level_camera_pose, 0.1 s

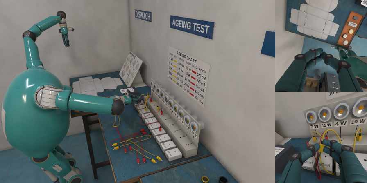R -16 702 1282, 79 23 57, 55 15 -82, 6, tips 0 -11 144, 12 12 146, -12 12 147. L -617 357 1641, 0 100 0, 54 0 -84, 0, tips 0 6 145, 12 -3 146, -12 -3 146. Base. Camera 824, -2 45 89, 100 3 0
R496676570579523557555515418006t500500500i500500500m500500500 L346589660500600500554500416000t500500500i500500500m500500500 B500500500

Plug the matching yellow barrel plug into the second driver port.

R499680573575511565565495425000t500509496i500493497m500491496 Lt500498499i500501499m500501499
